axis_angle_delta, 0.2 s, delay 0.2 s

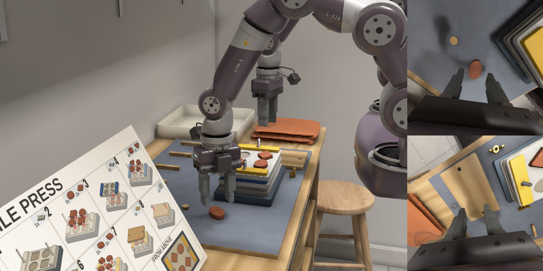R 398 -200 133, 0 -1 -100, 30 95 -1, 38. L 438 183 57, -1 0 -100, -79 -61 0, 48. Base. Camera 151 1191 548, 29 -91 -31, -95 -30 -1

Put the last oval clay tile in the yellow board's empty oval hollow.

right position: 0.0 0.0 0.0
left position: 0.2 -0.2 -2.1; rotation: 0.63 -0.50 0.60 0.8
base: 0.0 0.0 0.0
